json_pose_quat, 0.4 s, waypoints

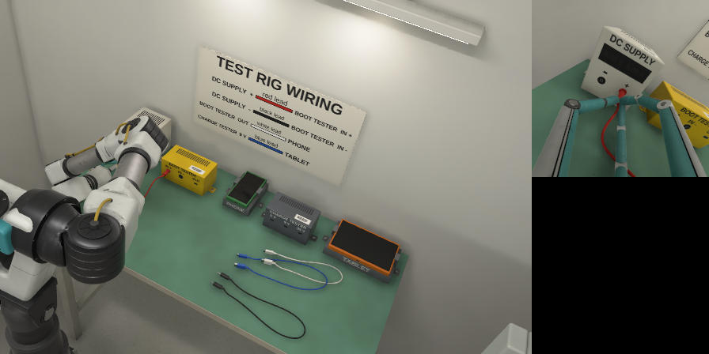R 630 131 48, 96 -6 -28, -7 -100 -1, 1, tips 0 -9 200, 5 2 198, -5 5 199. Base. Camera -438 -610 1233, 71 18 -68, 37 -91 16
{"arm": {"position": [0.630, 0.131, 0.048], "rotation": [0.018, 0.801, -0.029, 0.598], "gripper": 0.001, "thumb": [0.000, -0.009, 0.200], "index": [0.005, 0.002, 0.198], "middle": [-0.005, 0.005, 0.199]}, "base": [0.000, 0.000, 0.000]}

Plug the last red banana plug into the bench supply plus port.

{"arm": {"position": [0.645, 0.128, 0.048], "rotation": [0.018, 0.801, -0.030, 0.598], "thumb": [0.000, 0.006, 0.194], "index": [-0.002, -0.005, 0.194], "middle": [0.004, -0.007, 0.194]}}
